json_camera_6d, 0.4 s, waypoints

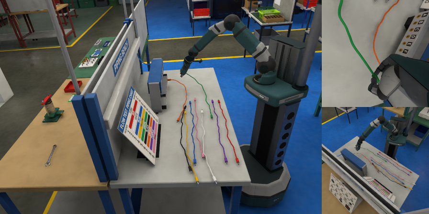R 184 -282 1933, -4 9 100, -52 85 -9, 3, tips 18 34 106, 18 58 108, 7 45 62. Base. Camera 964, -9 -83 -55
{"arm": {"position": [0.184, -0.282, 1.933], "rotation": [0.854, 0.521, -0.014, -0.520, 0.849, -0.091], "gripper": 0.003, "thumb": [0.018, 0.034, 0.106], "index": [0.018, 0.058, 0.108], "middle": [0.007, 0.045, 0.062]}, "base": [0.000, 0.000, 0.000]}

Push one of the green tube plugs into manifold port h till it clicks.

{"arm": {"position": [0.144, -0.230, 1.874], "rotation": [0.957, 0.148, 0.252, -0.114, 0.983, -0.145], "gripper": 0.000, "thumb": [0.018, 0.041, 0.102], "index": [0.020, 0.049, 0.102], "middle": [0.007, 0.045, 0.062]}, "base": [0.000, 0.000, 0.000]}
